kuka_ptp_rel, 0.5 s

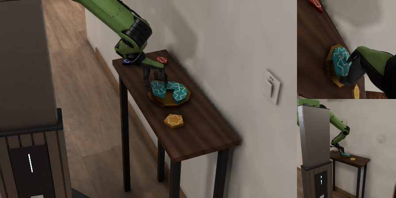R joints -40 46 98 -83 92, 107 -532 49, -45 -13 -88, 20 -98 4, 33, tips 16 13 124, 15 77 125, 6 45 63, -10 43 56. Torso joints 901. Base. Camera -1524 -173 1209, 79 -15 -59, -19 -98 0

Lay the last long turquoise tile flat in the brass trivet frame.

PTP_REL {A1 -0.68, A2 0.01, A3 -0.21, A4 0.01, A5 1.18}
GRIP(18.3)
